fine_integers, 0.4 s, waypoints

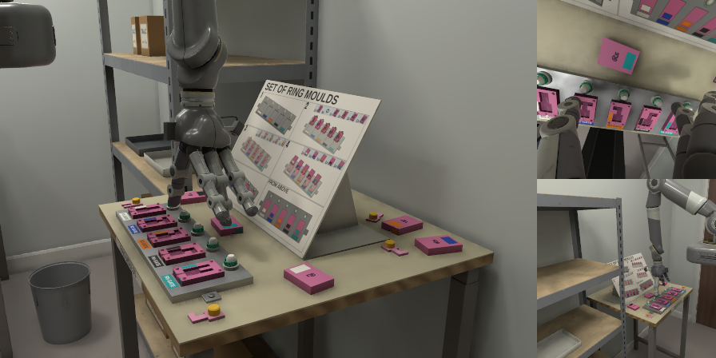R 382 -1 72, -7 -9 -99, 20 -98 8, 152, tips 0 -90 177, 30 123 159, 0 89 179, -30 124 158. Base. Camera 95 -827 376, 45 85 -28, 89 -46 0
38153,-61,7223,30399,3034,-1274,15230,0,-9035,17696,3034,12278,15877,0,8934,17859,-3034,12367,15798,0,0,0

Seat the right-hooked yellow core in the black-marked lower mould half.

37898,-763,7307,30399,3034,-1273,13559,0,-8028,17559,3034,12544,15699,0,7888,17834,-3034,12467,15698,-19,-1,0
